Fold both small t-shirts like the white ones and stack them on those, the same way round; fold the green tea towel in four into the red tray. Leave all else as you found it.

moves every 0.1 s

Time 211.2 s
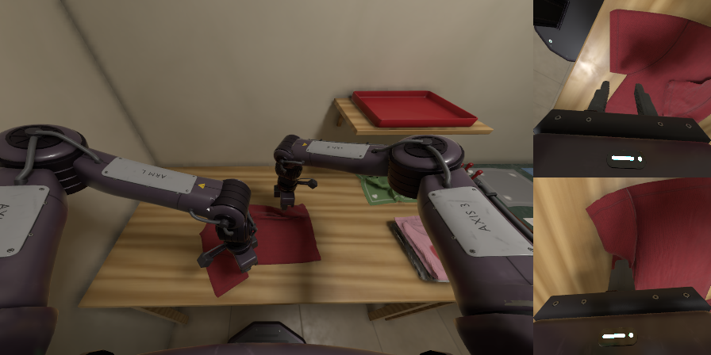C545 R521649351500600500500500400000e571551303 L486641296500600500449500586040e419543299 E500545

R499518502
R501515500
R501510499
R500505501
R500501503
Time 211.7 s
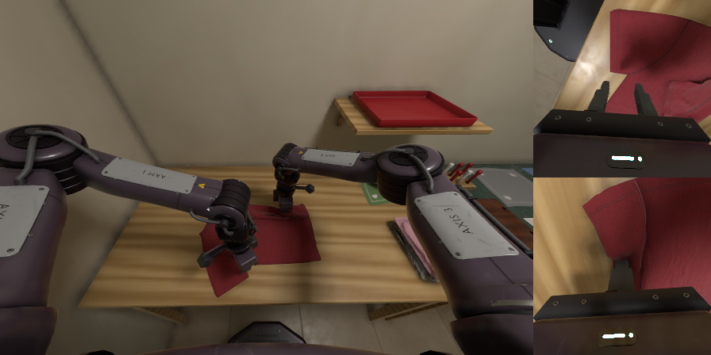C545 R521656352500600500500500400000e568555303 L486641296500600500449500586040e419543299 E500545

R500500505
R500499506
R499499507
R500499507
R500499507
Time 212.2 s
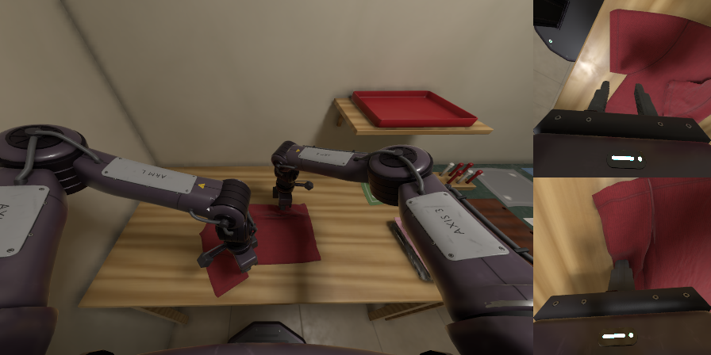C545 R521657356500600500500500400000e564556304 L486641296500600500449500586040e419543299 E500545

R500499508
R500499507
R500499506
R500499503
hold
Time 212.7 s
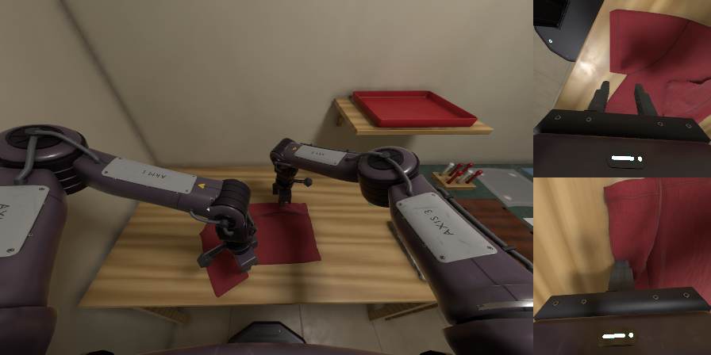C545 R521657360500600500500500400000e560557304 L486641296500600500449500586040e419543299 E500545

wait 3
R501499498
R502500498
hold
hold
R501499498
hold
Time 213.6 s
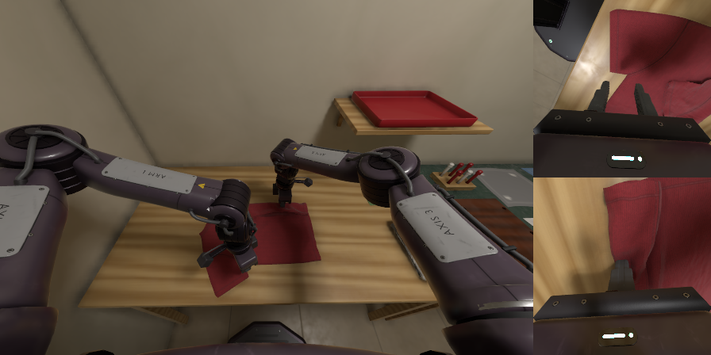C545 R521657360500600500500500400000e560557304 L486641296500600500449500586040e419543299 E500545

R501494498
R501486498e500491500 L499499498500499500500
R502480496500500500510e503485501 L498499496
R504479491500499500508e511487500 L496499495500499500500
R508481484500500500513e521489500 L495500495500499500497
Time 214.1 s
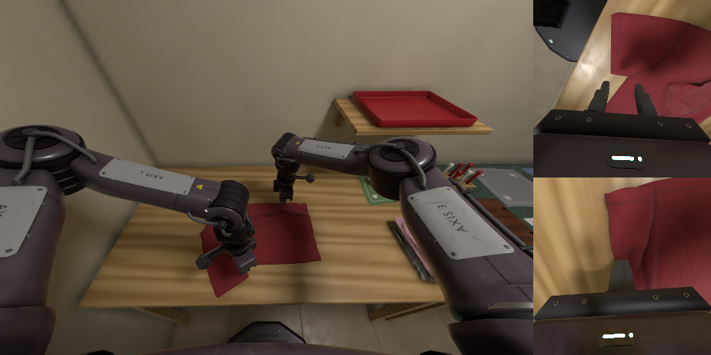C545 R522651359500600500500500400000e565552304 L485641295500600500448500586040e418543298 E500545

R514485474e531488496 L494500495
R519489466500500500517 L494501494
R522491460 L494501494
R522493459500500500505 L493501493
R520497460 L492501492
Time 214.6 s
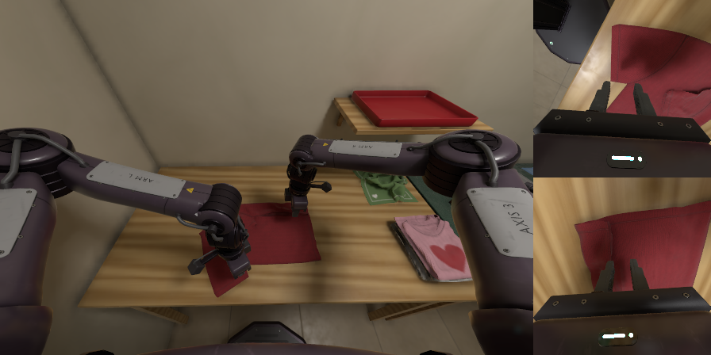C545 R532643341500600501500501400025e586546299 L481641293500600500448500585037e414543297 E500545

R517499462500500500500 L492502493501500501497
R516501462501500500500 L492503492502500501500
R516503462502500500504e524499486 L492505491502500501500
R515505462502500500500 L492506490502500501500
R514505464502500500500 L491507490502500502500
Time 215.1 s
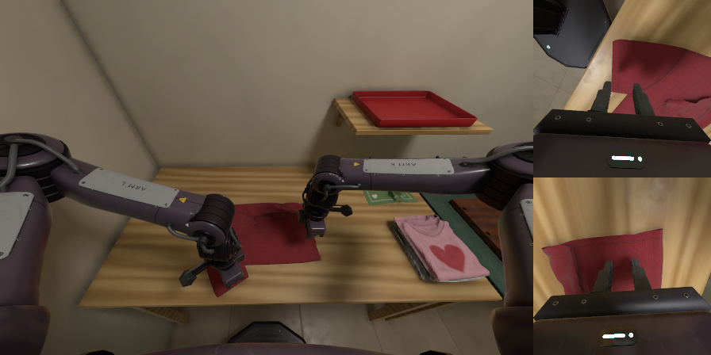C545 R540645320500600504500504400029e602546290 L476644288499600503448497585034e412545296 E500545

R514507466502500500500 L491509490502500502500
R512510471502500500500 L492511490502500501497
R510513478 L492513491
R508514484500500500503 L492514493
R505513489 L494514494
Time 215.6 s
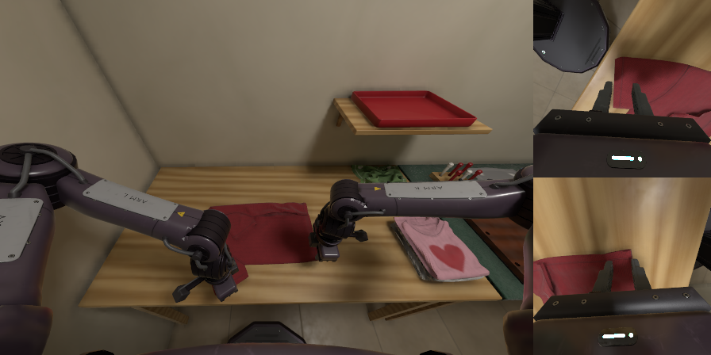C545 R546650307500600507500507400029e611550284 L472650284497600505448494585031e410549296 E500545

R503510493 L496510496
L498504498
hold
hold
hold
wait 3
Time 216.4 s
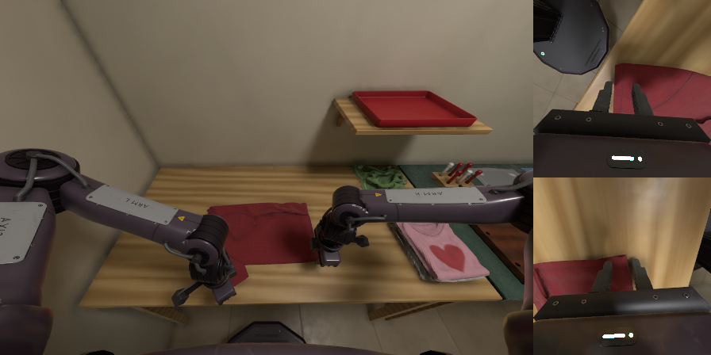C545 R547654305499600507500507400032e611551283 L471653283497600505448494585031e410551295 E500545

R499500500 L501500499
R498500500
hold
hold
hold
R500504499 L500504499e502500501
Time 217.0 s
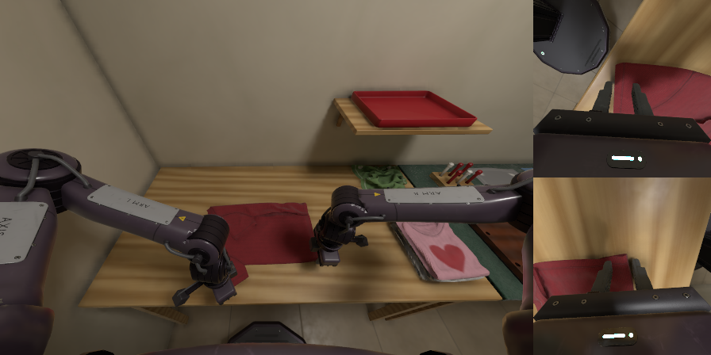C545 R547654305499600507500507400032e611551284 L471654283497600505448494585031e410551296 E500545

R500509499 L500509499e503502502
R500510499 L500510500
R500508499 L500509499
R500506499 L499507499
R500504499500500499493 L499504499501500500494
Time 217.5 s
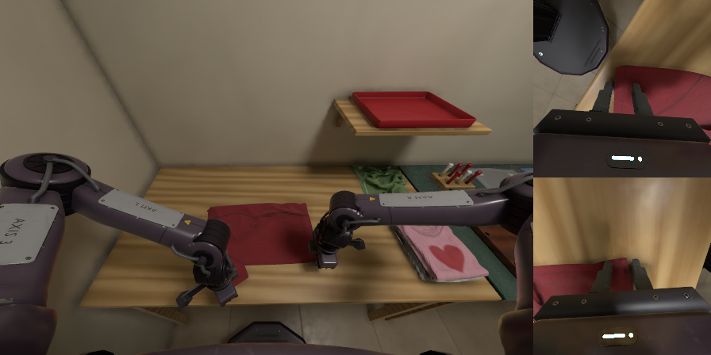C545 R547659305499600507500507400032e610554284 L471659283497600505448494585031e411554296 E500545

R500503499 L499503500
R500503500501500500490 L499503500500500501491
R500503501 L498503501501500501500
R500503504502500500490 L497503504502500501494
R500503504
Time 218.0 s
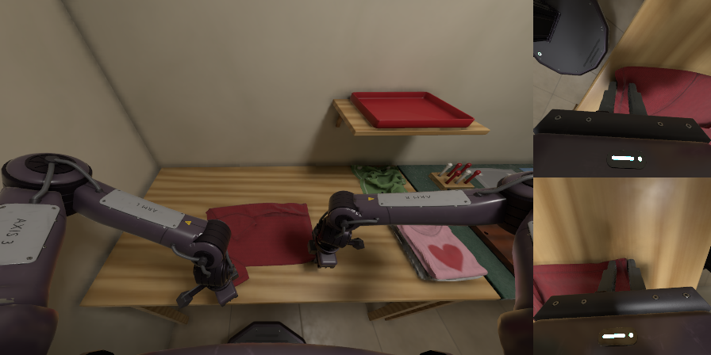C545 R547659306500600508500508400019e609554286 L471659284496600506448493585018e411554297 E500545

R500503503501500500496 L497503504501500501497
R500503503502500500500 L496503505502500501500
R500503502502500500497 L497503503502499501496
R500503502 L497503504502499502500
R500503502501500500497 L497503503502500501497
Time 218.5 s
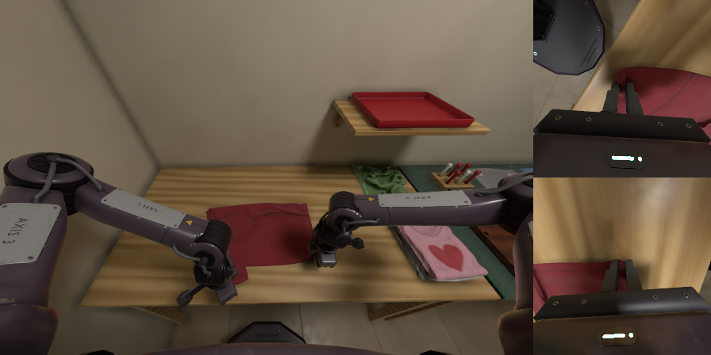C545 R547659307500599510500510401012e610554285 L471659285495600508448490585011e413554298 E500545

R500503503502500500500 L497503503502500501500
R500503502502500500497 L497503502501500501497
L498503502501500501500
R501503500 L498503501
R501503501 L498503501
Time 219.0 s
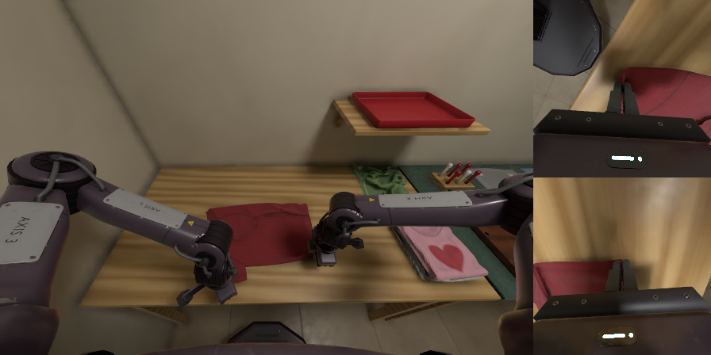C545 R547659308500599513500513401003e610554285 L470659286494599510448488585003e413554298 E500545

R501503502 L497503502
L498503502500500500490
hold
hold
R500500500497500500500 L499495501498502500500
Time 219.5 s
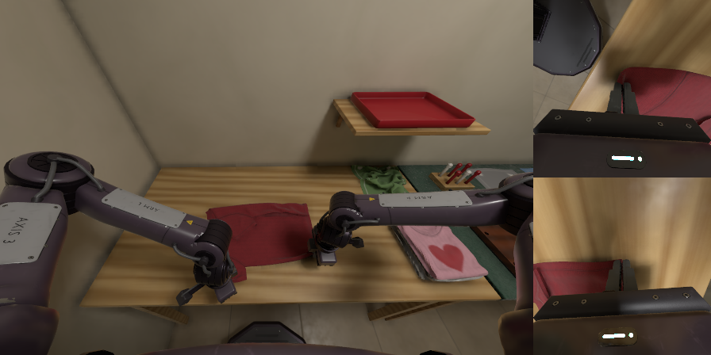C545 R547659309500599513500513401003e610554285 L470659287494599511448488585003e413554298 E500545

R500496501493500500500 L499487502495504499500
R500491501490500500500 L500478504492507497500
R500487501488500500500e491491509 L500471506491509497500
R500487501489500499500 L500469509493510499500
R500488503492500500500 L500471512494511500500
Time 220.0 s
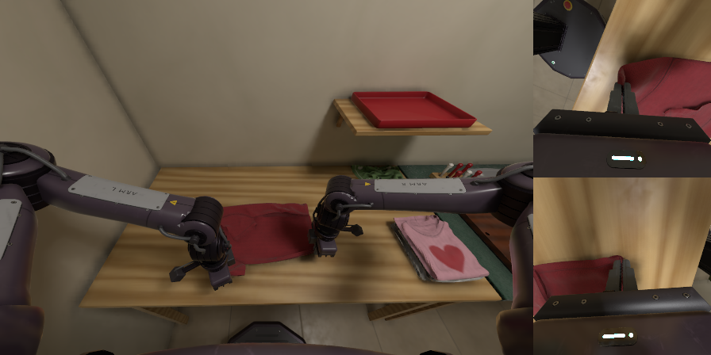C545 R547654309500600494500494400003e607551287 L470647289497600498460500592002e406545293 E500545

R500489506493500500500 L500474517496511500500e501480497
R500490507494500500500 L500476521497510501500
R499491507495500500500 L499478524497510501500e507482500
R499492508496500500500 L499481526497510501500e510479501
R500493509496500499500 L500484527498510500500e513481502
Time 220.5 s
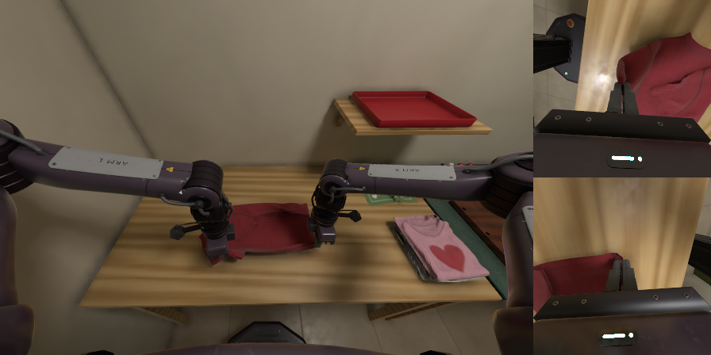C545 R547649313500599484500484401003e604548290 L470633302495600492480507598002e408533292 E500545

R500494509495500500500 L500487528498510500500e514488504
R499496509495500500500e486495509 L499491530498510500500e513493505
R499497510496500500500e485493509 L498493531498510501500
R500498510496500500500e483494509 L498496531498510501500
R500498510495500500500e484496509 L500499531497510500500
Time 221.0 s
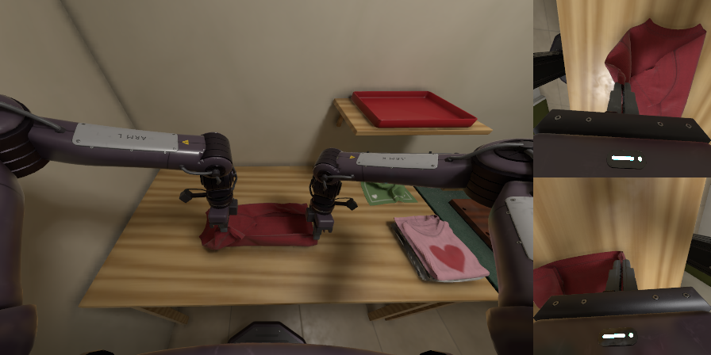C545 R547647319500597475500475403003e597545294 L469629319493599488499512599002e416528294 E500545

R500499510495500500500e483500509 L500502531497510500500
R500500510496500500500e481502509 L499504531498510500500
R499502509496500500500e481502509 L499507530498510500500
R499503509495500500500e478503510 L499510529497510500500
R500504509495500499500e476504510 L499514527497510499500
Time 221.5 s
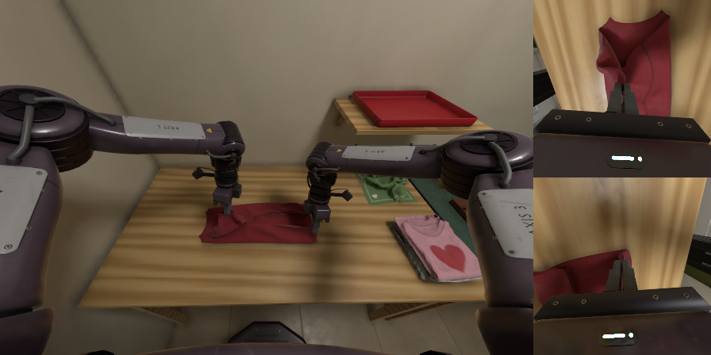C545 R547647324500594467500467406003e588545298 L469631335490598484515517597002e429530299 E500545

R499504509495500500500e475503510 L500516527498510499500
R500506507495500500500e474506509 L499520524497511500500e532522510
R500507506495500500500 L499522521497511500500
R500508504495500500500 L499526516497511499500
R499507504495500500500 L499526514497511499500
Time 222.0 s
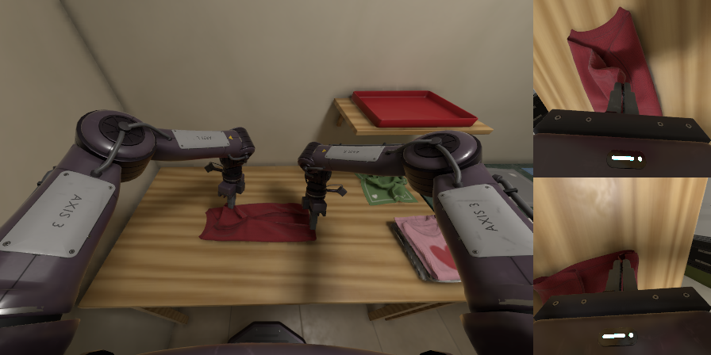C545 R547651329500590456500456410003e576548302 L469644349488597479537524590002e445541304 E500545

R499508502496500499500 L499525509497510499500
R499507500497500499500 L500522505498508499500
R500505499497500500500e478506502 L500517501498506500500
R500503499 L500512499499505500500
hold
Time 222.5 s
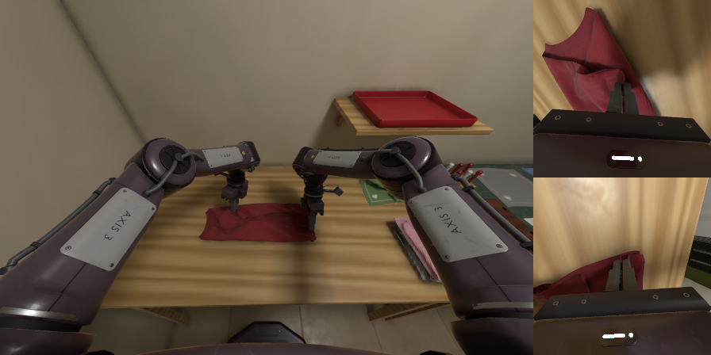C545 R546655331500587451500451413003e566552303 L469655353485596477550528582002e456553304 E500545

hold
R500500497
R500500497499500500500
L499500498
R500499498
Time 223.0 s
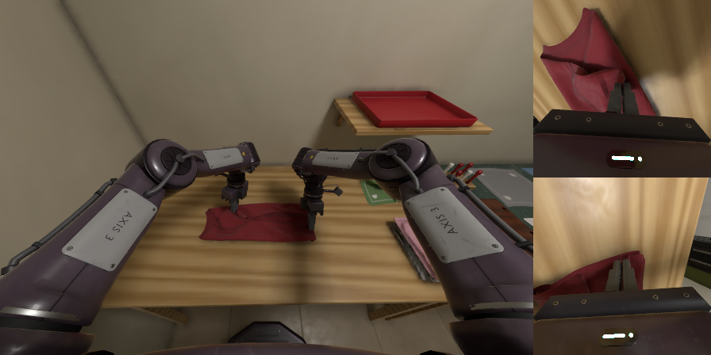C545 R546655331500587450500450413003e565553303 L469655353485596477550527582002e456553304 E500545

hold
L499499497
hold
R500499497
R501499496
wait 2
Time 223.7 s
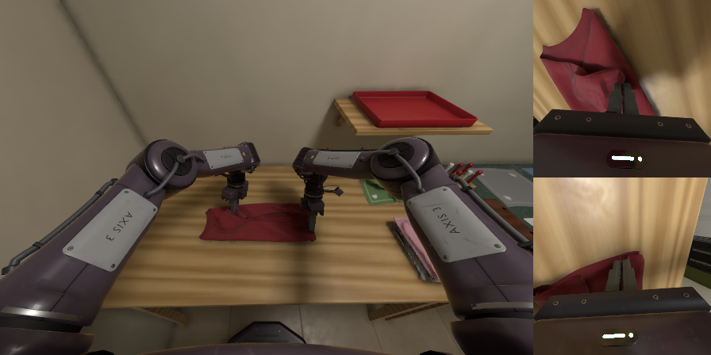C545 R547655331500587450500450413003e566552303 L469656353485596477550527582002e456553304 E500545

hold
R500500498 L501498500502501498500
L504497504504502497500e496504501
R500501499 L505498505504503497500e498506500
L506500504504503497500e497505499
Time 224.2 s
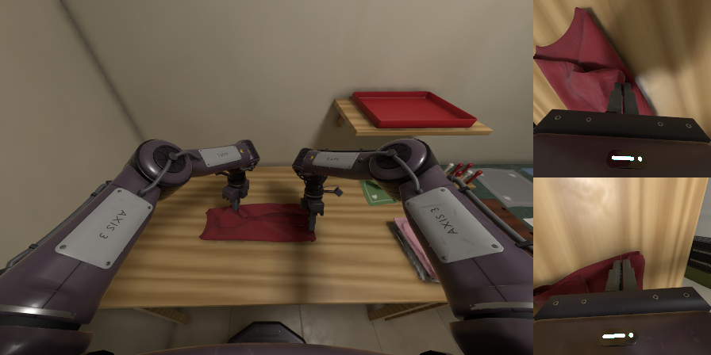C545 R547656331500587450500450413003e565553303 L471655355488597481553522582002e454553304 E500545

R500501499 L507500504505503497500e496504501
R500501499 L507501504504503497500e499504500
L504502501e503505499
Le504505499
L500498499501500500500
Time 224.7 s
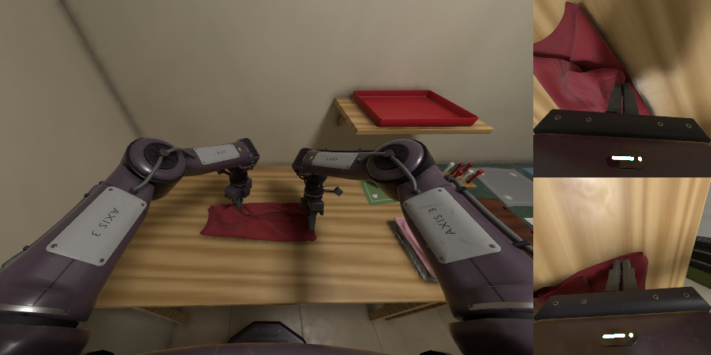C545 R547655331500587450500450413003e565553303 L474655357491599486557516581002e451553304 E500545

L499499498
hold
hold
hold
R501499496504500500514 L500499498500500500518
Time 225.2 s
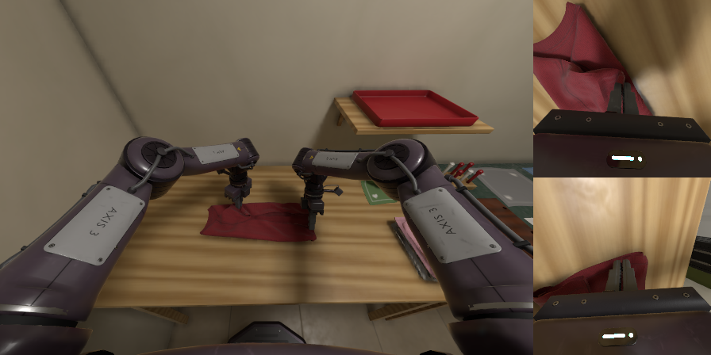C545 R547656331500587451500451413003e565553303 L474655357491599487556516581002e451552304 E500545

R501497497508500500500
R501496499511500500500 L500498497
R500498500513500500500 L500498498
R499500504514500500500 L501499502502500499500
R499500509514500500500 L505501506503500498500
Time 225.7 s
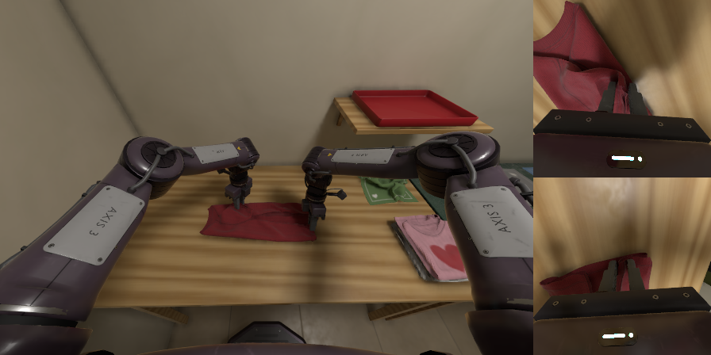C545 R547655333500596472500472404017e582547300 L475655359492599489557514581020e450552304 E500545

R499500512512500500500 L506501509505500497500e502509500
R499500513510500500500 L507499509506500496500e496508501
R500497512509500500500 L505495508506500496497
R500492509509499500507 L505491506505501496510
R500483505509495501500 L506482502504504497503
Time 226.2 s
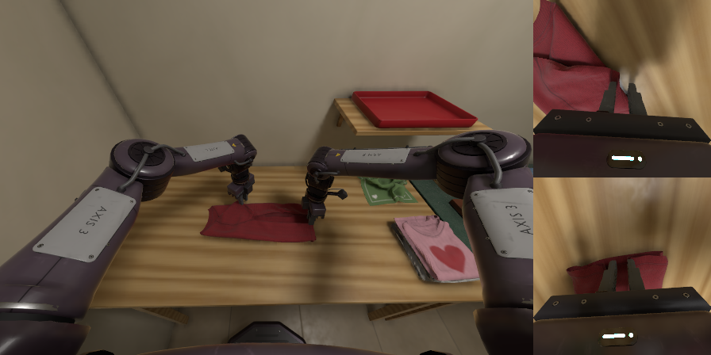C545 R547654339500600490502490400017e588545298 L479653363499600498558502581017e446553304 E500545

R500477500509491501513 L507477496503507498512
R500473496507487501500 L508473493501510499500
R499474493505486500500 L509474491500512499500
R500484495503491500500 L505484494500508500500
L501495497
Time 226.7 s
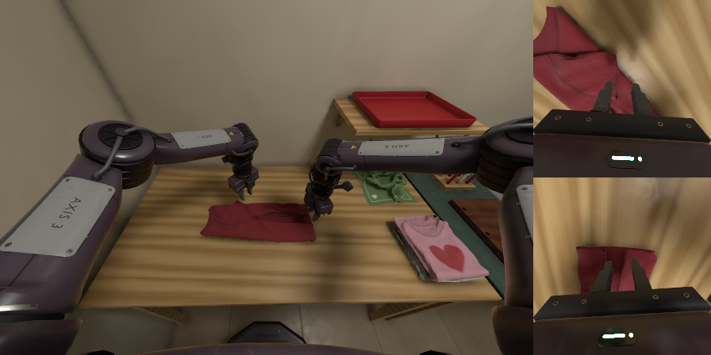C545 R547643338500600501521501402030e595537294 L482642362500600500571500571030e442544304 E500545

hold
hold
hold
hold
hold
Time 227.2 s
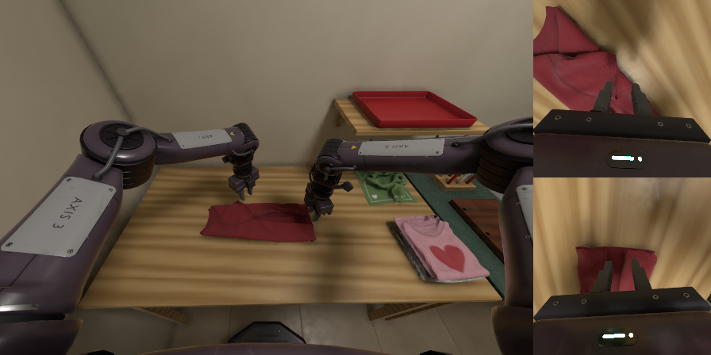C545 R547643338500600500521500402030e595537293 L483642361500600500570500571030e442544304 E500545

hold
hold
R499499499
hold
R498499500 L498499497
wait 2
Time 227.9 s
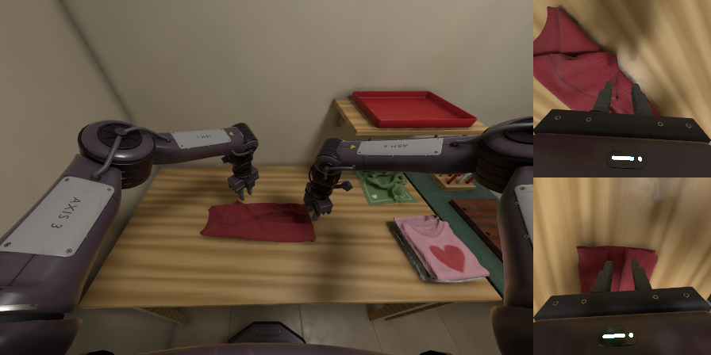C545 R547643338500600500521500402030e594537293 L482642361500600500570500571030e442544304 E500545

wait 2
R498499499 L497500498 B500500499
R495499500500499500500 L494500498 B500499497
R492499500 L491499497500499500500 B501497494
R489499500500498500500 L488499496500498500500 B501496492
R487499501500498500500 L485499496500498500500 B501496490
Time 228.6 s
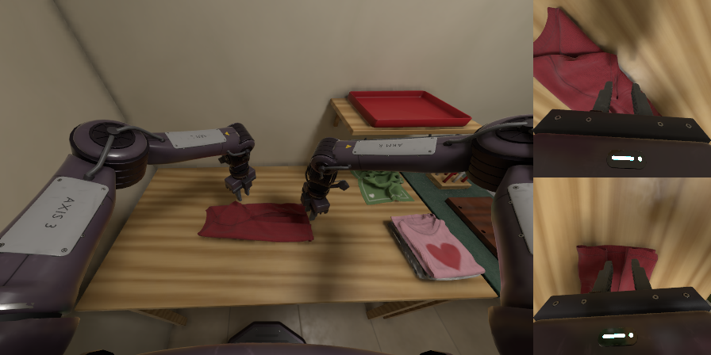C545 R543643339500600500523500403030e592537295 L479643361500600500569500572030e439544304 E500545

R484499501500498500500 L482499495500498500500 B501495488
R481499500500497500500 L479499494500497500500 B502494486
R479499501500497500500e480500508 L477499493500496500500 B502493485
R477499501500497500500e478500508 L475499492500496500500 B502493483
R475499501501496500500e477502508 L472499491500496500500 B502492481
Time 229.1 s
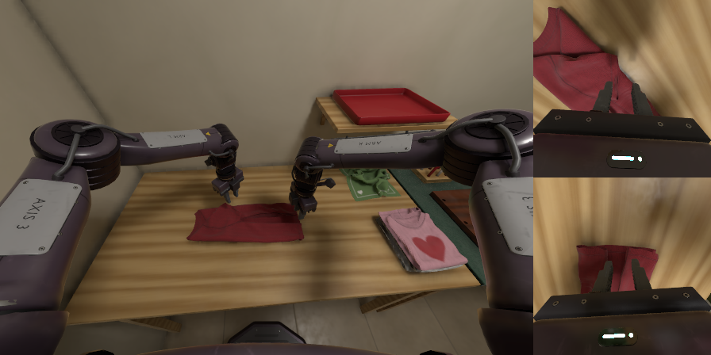C545 R533643340500600500528500404030e584537298 L467642358500600500565500576030e427542301 E500545

R474499500501496500500 L471499490500496500500 B502492480
R473499499500496500500 L470499490500496500500e479496492 B502491479
R472500499500495500500 L469499489500496500500 B503491478
R470500499500495500500 L468499488500496500500 B503490478
R470499499500495500500 L468500487500495500500 B503490477
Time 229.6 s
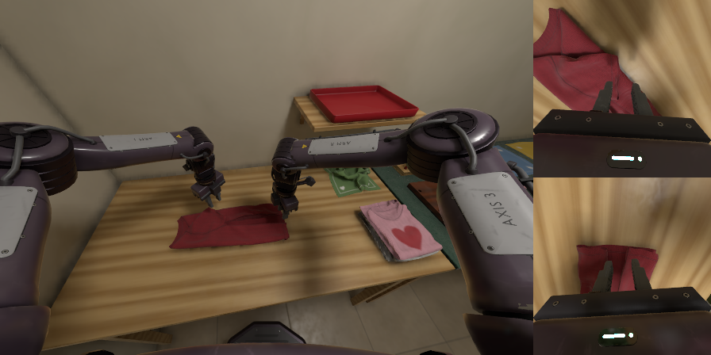C545 R517643340500600500536500407030e571539302 L450642353500600500559500581030e413541296 E500545

R469499498500495501500 L467500486500495500500 B502490477
R470499496500496501500 L468499486500496500500 B502490477
R470499496500496500500 L469498485500496501500 B503490477
R471499496501495500500 L470498485500495501500 B503491477
R473500496501495500500e472502499 L471500486500495500500e484498486 B502491478
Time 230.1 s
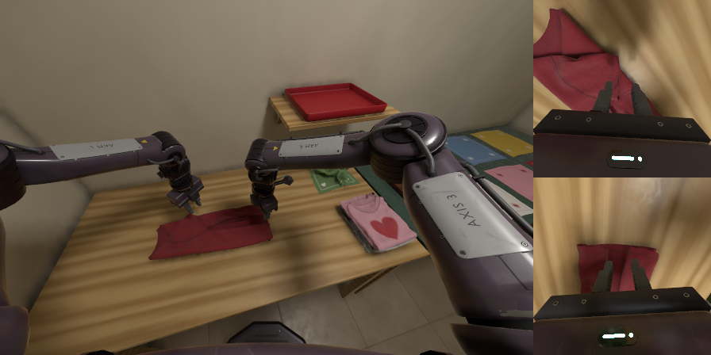C545 R500643340500600500544500410030e557541303 L432642346500600500551500586030e399540287 E500545

R473500495500496500500e472503498 L472500485500496500500 B502491479
R475498495500496500500e473503497 L475498485500496500500 B503491480
R477499495500496501500 L476498486500496500500 B502492481
R479499496500497501500 L478500487499496500500 B502493482
R480499495500497500500 L480499487500497500500 B502493484
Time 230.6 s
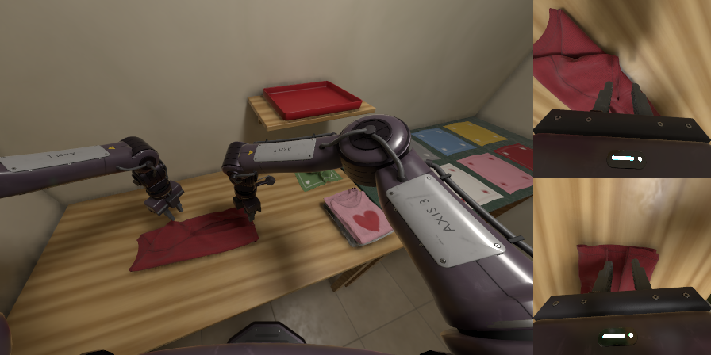C545 R486642338500600500551500414030e545541302 L418642338500600500544500590030e390540277 E500545

R482499495501497500500 L483498488500497500500 B502494486
R486500495500497500500 L485499490 B501495488
R488499495500498500500 L488499491500498501500 B501496489
R491499496500499500500 L491499492 B501496492
R494499497500499500500 L494499494500499500500 B501497494
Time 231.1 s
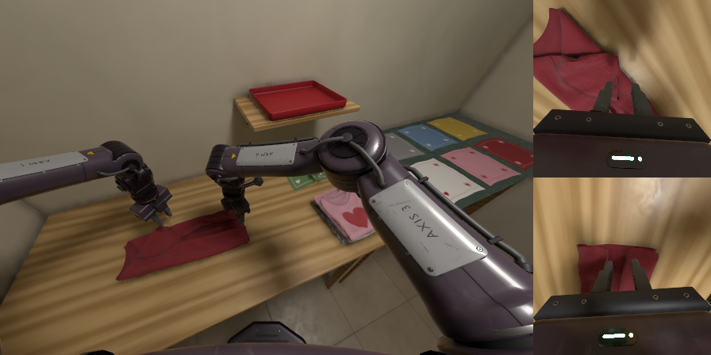C545 R478642336500600500555500416030e537543300 L410642334500600500540500591030e386540271 E500545

R497500498 L496499497500499500500 B500499496
L498499498
R500499498
hold
hold
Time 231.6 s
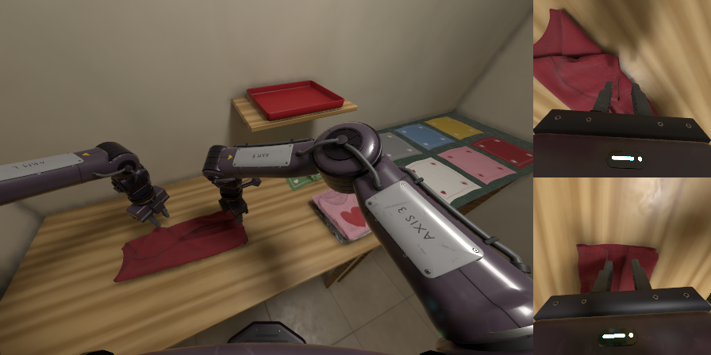C545 R477642336500600500555500417030e536543300 L409642333500600500540500592030e385541270 E500545

hold
R502499497501496500500 L506498501500502500500
R503499494502492500503 L511498503500505500503
R505498491503488500500 L517498505500508500500
R505498490503485501504 L521498506500511500500
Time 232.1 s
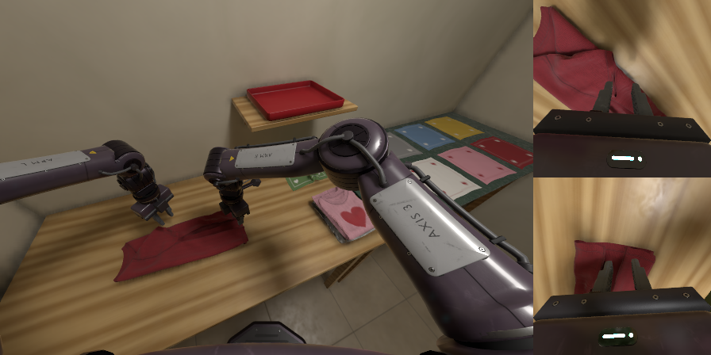C545 R478642334501600503564502423033e539541300 L413642335500600500546500589032e387540273 E500545

R505499490503484501500 L524498507500512500500
R505499490504484500500 L524498507500511500500
R504499491504483500500 L523498507500511500500
R503499492503483500503 L523499507500511500504
R503499492503483500500 L524499507501512500500
